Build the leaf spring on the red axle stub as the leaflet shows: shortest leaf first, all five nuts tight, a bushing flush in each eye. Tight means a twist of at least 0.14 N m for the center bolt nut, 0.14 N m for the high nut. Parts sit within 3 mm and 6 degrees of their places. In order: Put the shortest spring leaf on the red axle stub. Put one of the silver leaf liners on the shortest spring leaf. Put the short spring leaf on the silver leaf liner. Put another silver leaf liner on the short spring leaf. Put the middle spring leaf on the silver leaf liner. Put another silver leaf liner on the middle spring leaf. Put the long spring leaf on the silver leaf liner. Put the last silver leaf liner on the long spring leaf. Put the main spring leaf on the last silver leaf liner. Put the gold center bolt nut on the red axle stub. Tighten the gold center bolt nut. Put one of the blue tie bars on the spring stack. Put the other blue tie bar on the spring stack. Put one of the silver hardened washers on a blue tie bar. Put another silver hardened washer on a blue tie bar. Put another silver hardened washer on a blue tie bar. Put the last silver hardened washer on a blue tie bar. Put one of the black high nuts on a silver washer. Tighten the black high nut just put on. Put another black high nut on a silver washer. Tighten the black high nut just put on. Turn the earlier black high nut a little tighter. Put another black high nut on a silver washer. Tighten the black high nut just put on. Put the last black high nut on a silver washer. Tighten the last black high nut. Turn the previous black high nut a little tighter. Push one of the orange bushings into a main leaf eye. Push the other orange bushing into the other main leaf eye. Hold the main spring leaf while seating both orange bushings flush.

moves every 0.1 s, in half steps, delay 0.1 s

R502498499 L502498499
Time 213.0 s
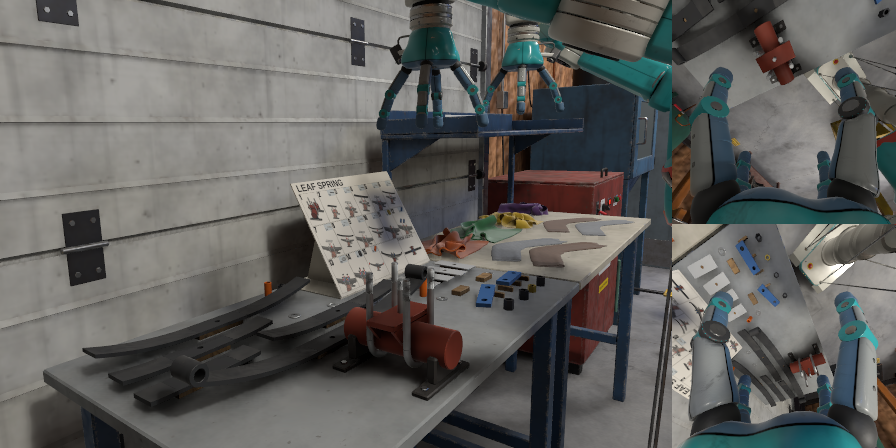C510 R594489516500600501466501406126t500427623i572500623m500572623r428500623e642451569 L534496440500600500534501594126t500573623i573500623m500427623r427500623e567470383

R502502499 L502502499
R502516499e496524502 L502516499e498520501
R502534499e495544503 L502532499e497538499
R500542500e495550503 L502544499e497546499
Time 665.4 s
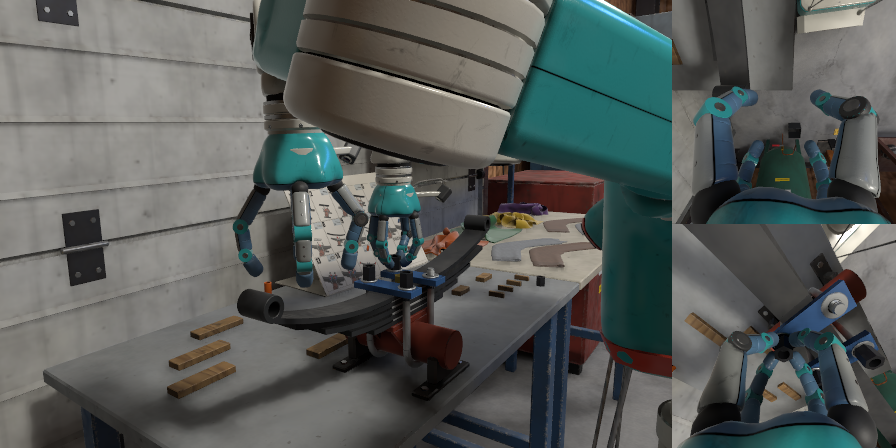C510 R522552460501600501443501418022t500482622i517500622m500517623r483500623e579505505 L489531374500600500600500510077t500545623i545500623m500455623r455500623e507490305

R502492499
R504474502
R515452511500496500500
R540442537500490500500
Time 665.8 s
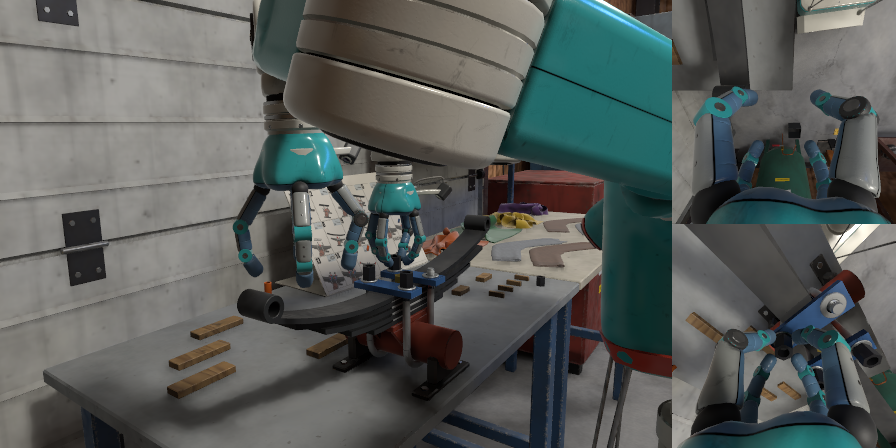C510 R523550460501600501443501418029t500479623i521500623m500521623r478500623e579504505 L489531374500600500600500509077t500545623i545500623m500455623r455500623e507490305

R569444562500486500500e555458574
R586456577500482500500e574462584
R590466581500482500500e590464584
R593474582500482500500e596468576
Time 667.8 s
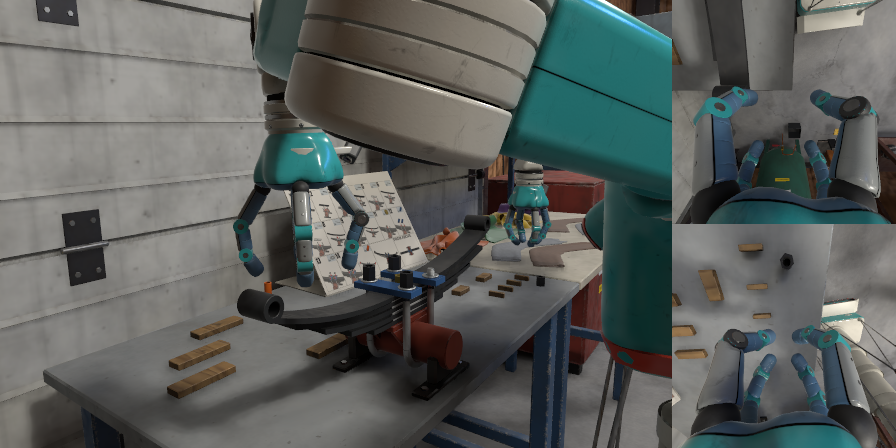C510 R612567543500600499508499400029t500479623i521500623m500521623r478500623e680488534 L490531374500600500600500510077t500545623i545500623m500455623r455500623e507490305

R554550547503486500500
R537534532501490502500
R524518519500494500500
R512508508
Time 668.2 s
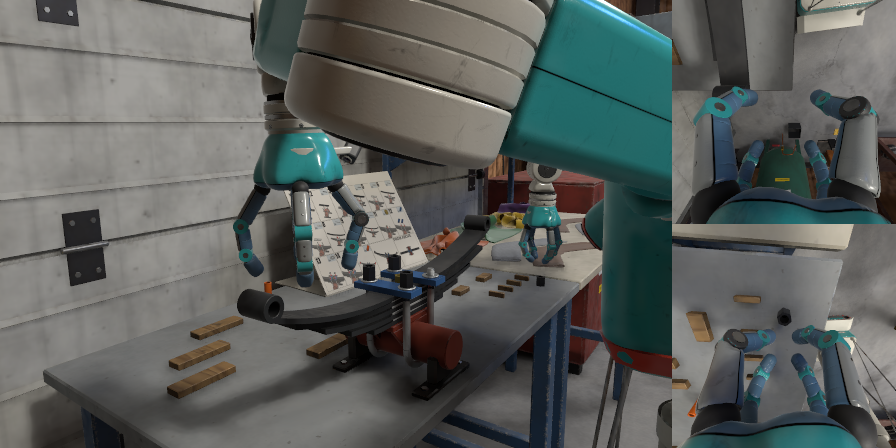C510 R622577552500600500517500401029t500479623i521500623m500521623r478500623e682488533 L490531374500600500600500509077t500545623i545500623m500455623r455500623e507490305

hold
hold
hold
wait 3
R501514504500488500500t500498500i503500500m500502500r498500500
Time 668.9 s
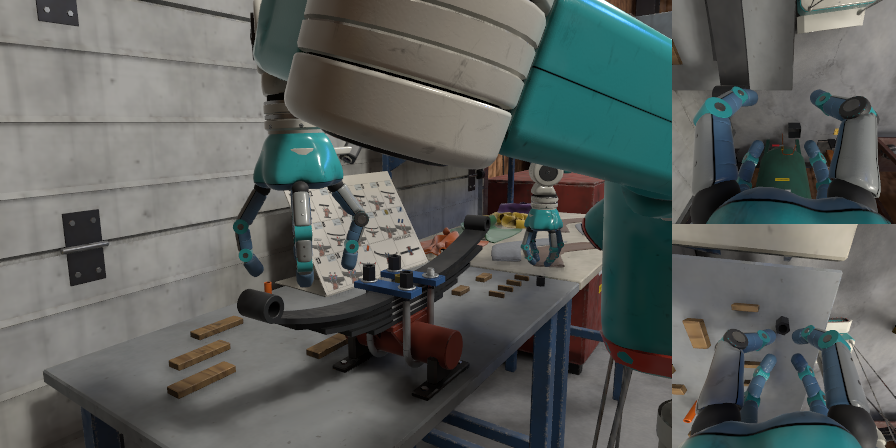C510 R623578553500600500518500402029t500479623i521500623m500521623r478500623e682488533 L490531374500600500600500510077t500545623i545500623m500455623r455500623e507490305

R502532506500478500500
R504542505500482500500m500502500
R501542502500490500500
R501532502
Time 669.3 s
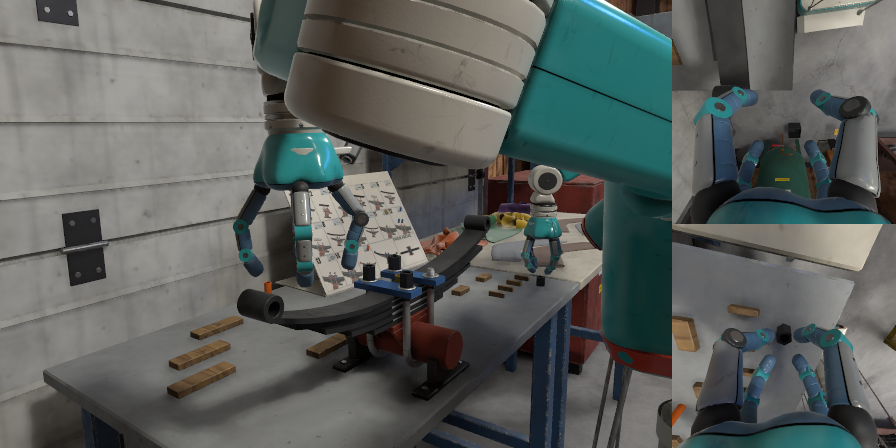C510 R623586554500600500529500404033t500477623i524500623m500523623r476500623e680493535 L490531374500600500600500510077t500545623i545500623m500455623r455500623e507490305

R502520499
R502508499
R500500500
hold
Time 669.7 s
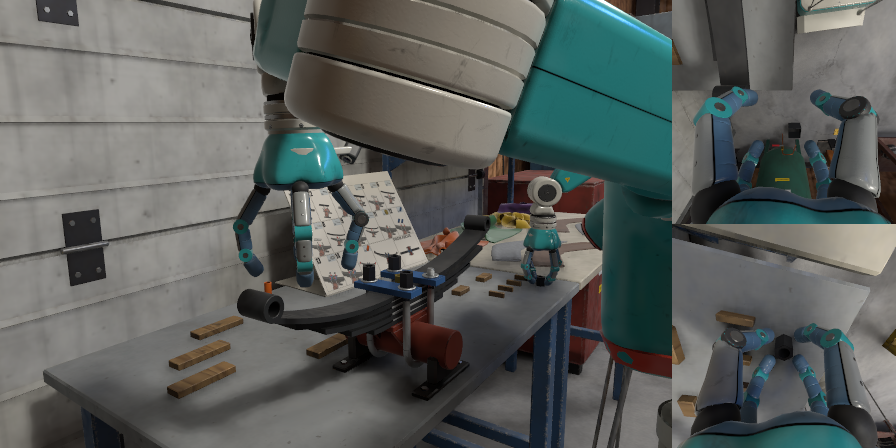C510 R623590554500600500530500405033t500477623i524500623m500523623r476500623e679495536 L490531374500600500600500510077t500545623i545500623m500455623r455500623e507490305

hold
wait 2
Rt500504500i496500500m500495500r505500500
hold
Rt500504500i496500500m500494500r505500500
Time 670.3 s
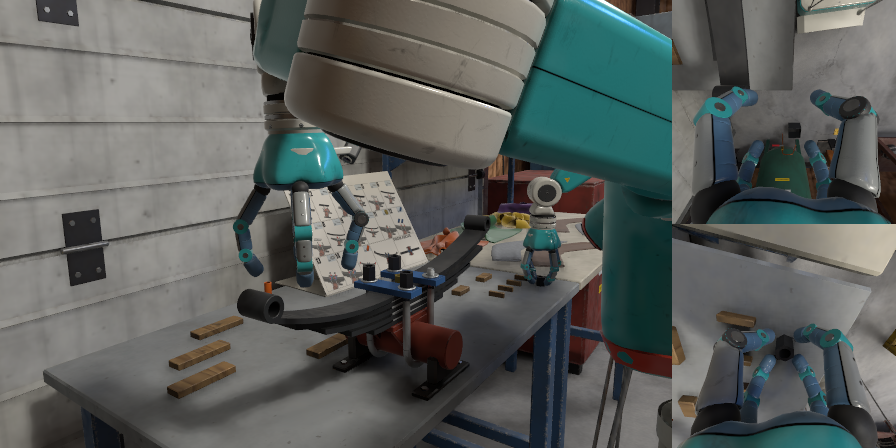C510 R623590554500600500530500405030t500479623i523500623m500522623r478500623e679495536 L490531374500600500600500510077t500545623i545500623m500455623r455500623e507490305

Rt500504500i496500500m500494500r505500500
Rt500504500i496500500m500494500r505500500
Rt500504500i496500500m500494500r505500500
Rt500504500i496500500m500494499r505500500
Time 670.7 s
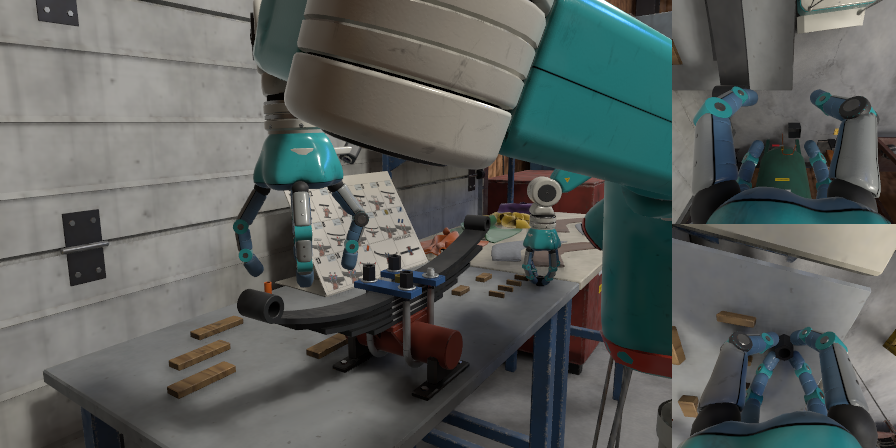C510 R623590554500600500530500405019t500483623i518500623m500515624r484500623e679495536 L490531374500600500600500510077t500545623i545500623m500455623r455500623e507490305

Rt500499500i496500500m500499499r505500500
Rt500502499i498500499m500495498r503500498
Rt500506497i493500496m500490495r508500495
Rt500510496i488500494m500485493r512500493
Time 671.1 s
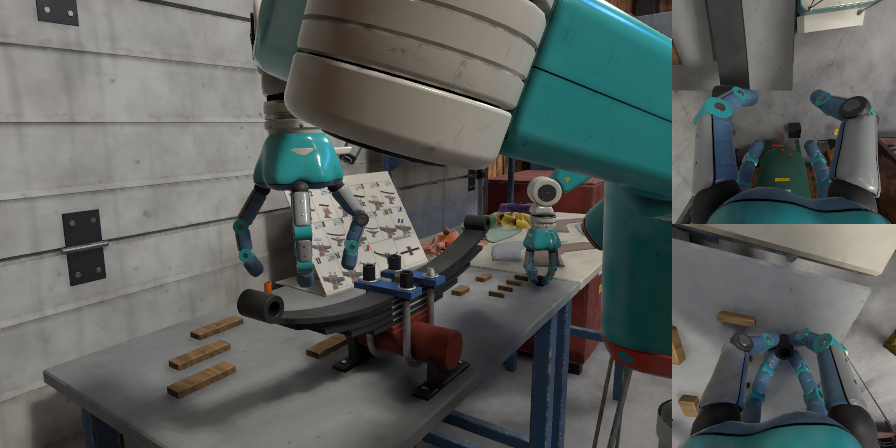C510 R623590554500600500530500405017t500484623i517500623m500514624r486500624e679495536 L490531374500600500600500510077t500545623i545500623m500455623r455500623e507490305

Rt500510495i487500493m500485492r513500493
Ri488500494
R500484497500496500500
R498464494500492500500
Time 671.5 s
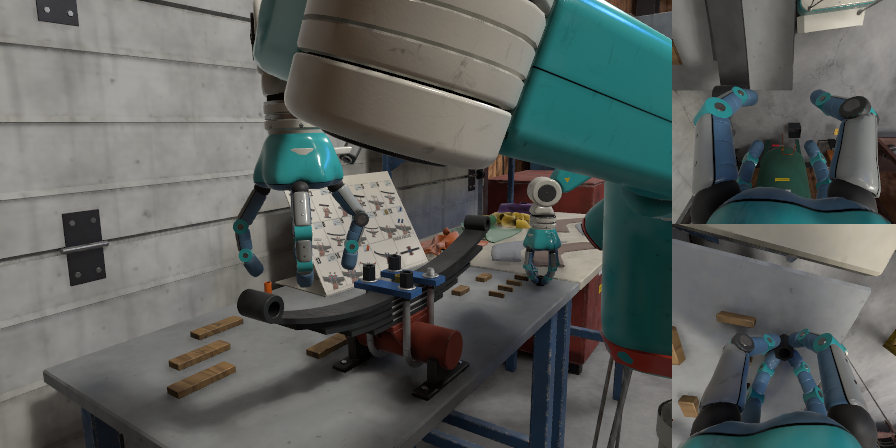C510 R623589554500600500531500405015t500485623i515500622m500513623r486500623e680495535 L490531374500600500600500510077t500545623i545500623m500455623r455500623e507490305

R485444481501472502500
R465434461500438500500
R454430447500414500500
R449432441500406500500
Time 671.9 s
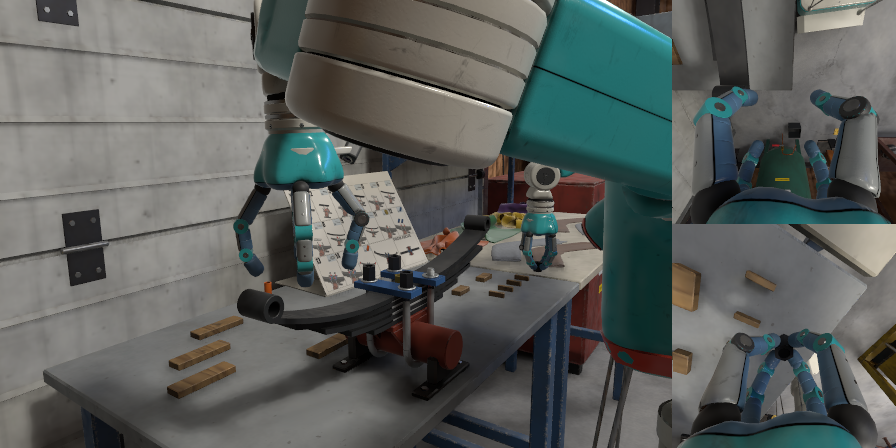C510 R617578548500600500560500420015t500485623i515500622m500513623r486500623e680491534 L490531374500600500600500510077t500545623i545500623m500455623r455500623e507490305

R451432440500404500500
R451432440497402500500
R451434440499404498500
R448432439500404500500e461502516
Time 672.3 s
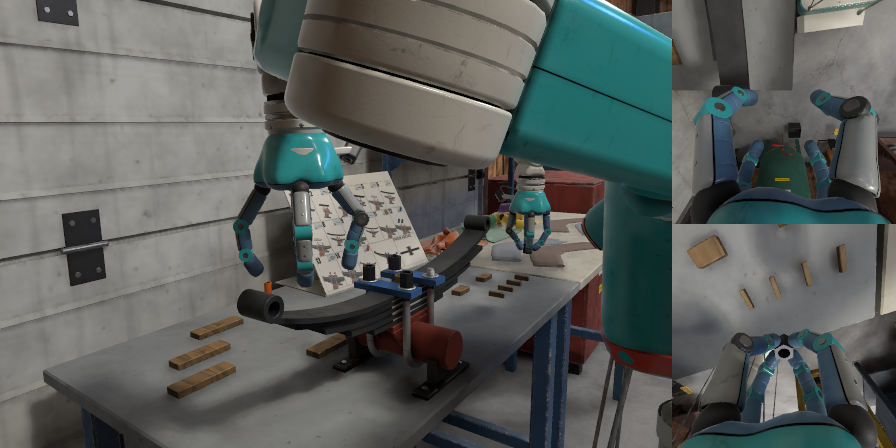C510 R606563535500600500598500482015t500485623i515500622m500513623r486500623e677490536 L490531374500600500600500510077t500545623i545500623m500455623r455500623e507490305

R449432441498404501500
R451432440498404501500
R451434440500404500500
R448432439500402500500
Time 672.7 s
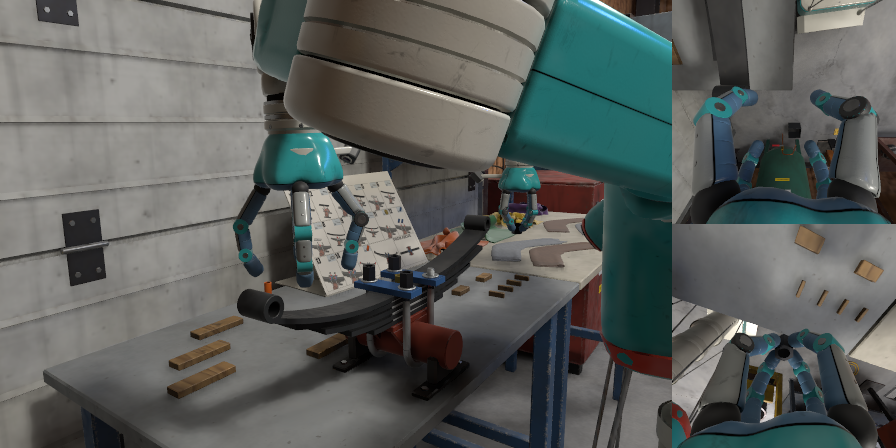C510 R595549522500600500585500553015t500485623i515500622m500513623r486500623e667492539 L490531374500600500600500510077t500545623i545500623m500455623r455500623e507490305

R448434439500404500500
R449440438500406500500
R447450435498404501500e403502502
R441464432498404501500e395506495
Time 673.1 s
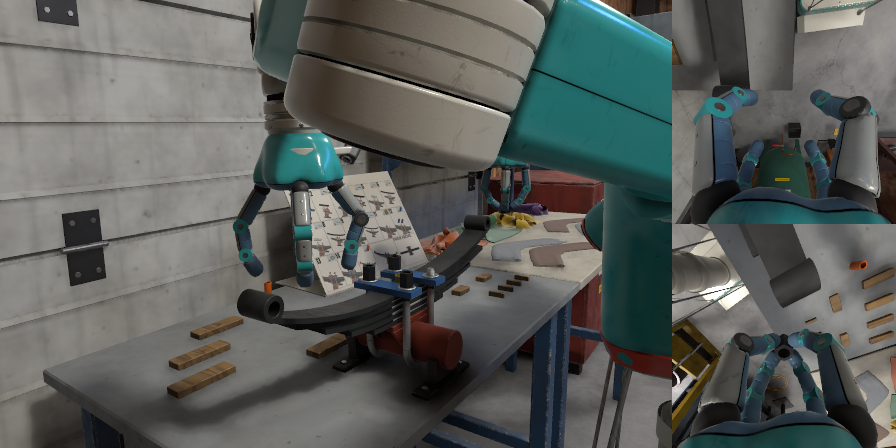C510 R583536508500600500526500597015t500485623i515500622m500513623r487500623e649494543 L490531374500600500600500510077t500545623i545500623m500455623r455500623e507490305

R438480427500404500500e389510488
R435496424500404500500e394506481
R437506423498404501500e398500470
R437510423498402501500e400506463
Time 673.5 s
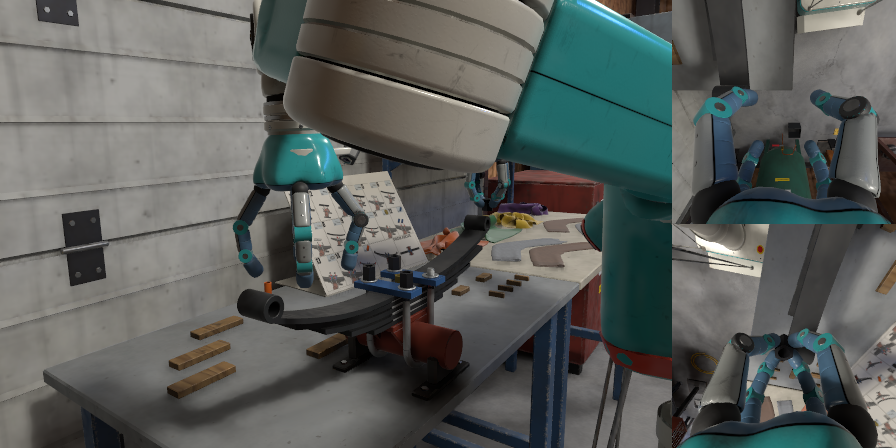C510 R569533492500600500454500589015t500485623i515500622m500513623r487500623e625495540 L489531374500600500600500510077t500545623i545500623m500455623r455500623e507490305

R437514423500402503500e402516456
R437516423500404503500e408518451
R437516423500404500500
R437514423498404501500
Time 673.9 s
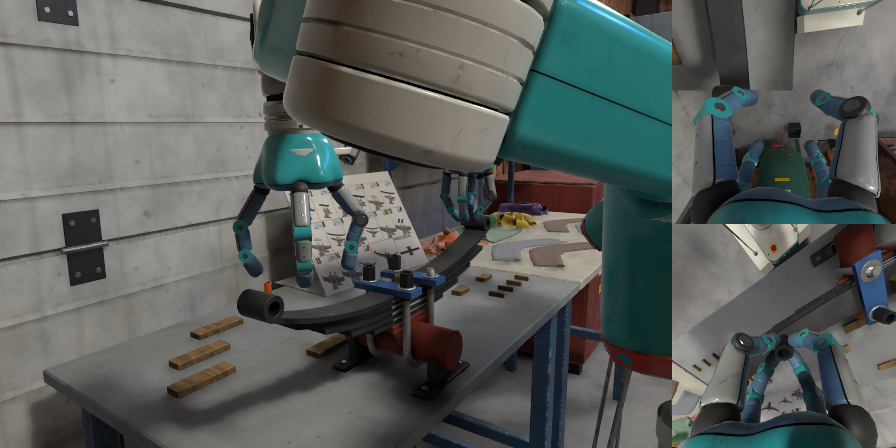C510 R555537474500600500406500534015t500485623i515500622m500513623r487500623e604498530 L489531374500600500600500510077t500545623i545500623m500455623r455500623e507490305

R438514424500404503500
R438514424500404503500
R444512432500414503500
R453510443500426503500
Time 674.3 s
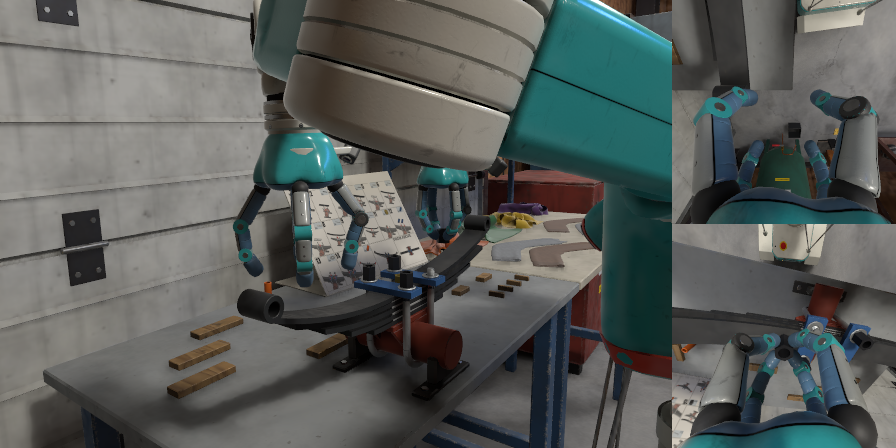C510 R539542456500600500410500456015t500485623i515500622m500513623r487500623e584501512 L489531374500600500600500510077t500545623i545500623m500455623r455500623e507490305

R466506458500444503500
R480504472500466500500
R490500485500482500500
hold
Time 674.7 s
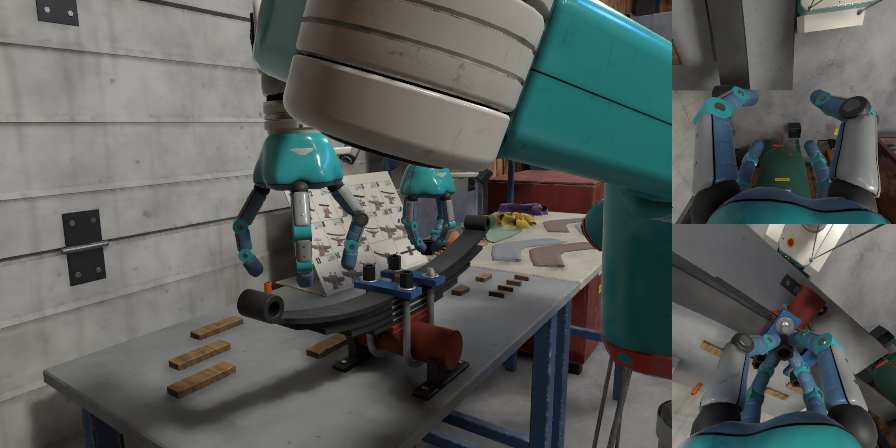C510 R534543449501600500427500431015t500485623i515500622m500513623r487500623e579501505 L489531374500600500600500510077t500545623i545500623m500455623r455500623e507490305

hold
R502496499
R502496499
hold
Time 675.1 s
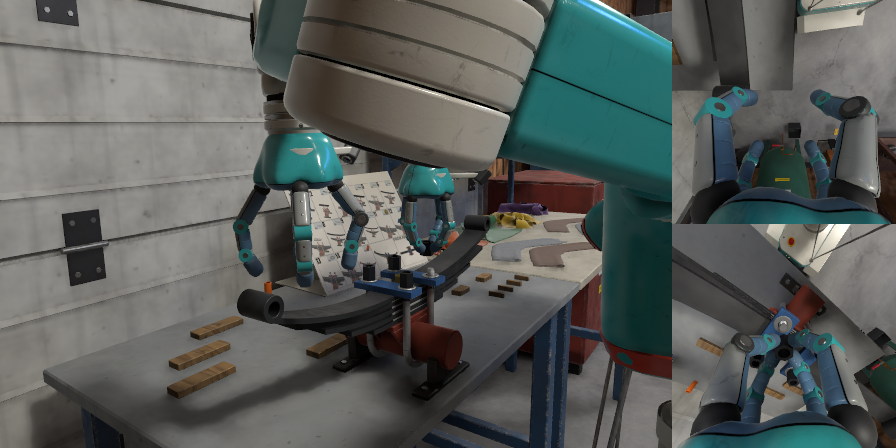C510 R534543449500600500428500431015t500485623i515500622m500513623r487500623e579501505 L489531374500600500600500510077t500545623i545500623m500455623r455500623e507490305

hold
hold
R510506500
R517518499
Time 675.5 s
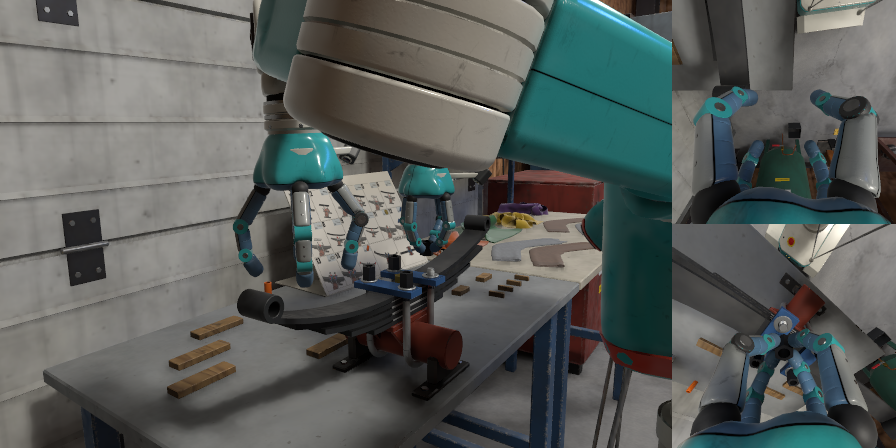C510 R534543449500600500427500431015t500485623i515500622m500513623r487500623e579501505 L489531374500600500600500510077t500545623i545500623m500455623r455500623e507490305

R513518500
R504512499i488499494m500486493r512499494
R502504499500498500500
hold
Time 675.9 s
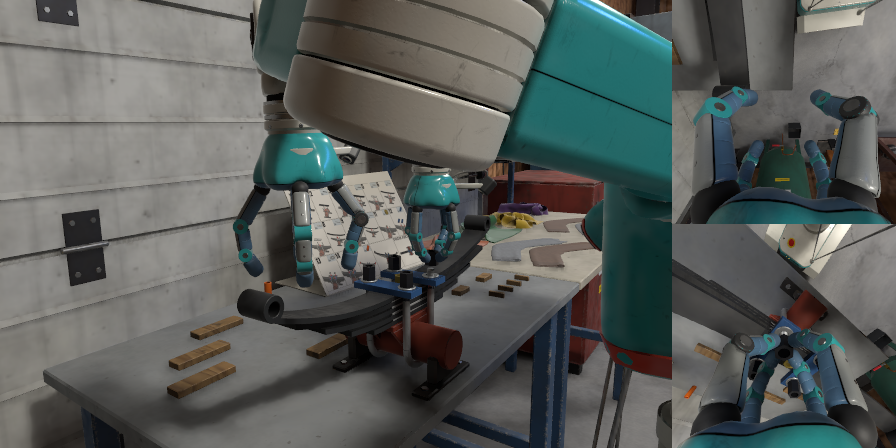C510 R536548449500600500427500431015t500485623i515500622m500513623r487500623e580504506 L489531374500600500600500510077t500545623i545500623m500455623r455500623e507490305

hold
R502498499
hold
R502500499
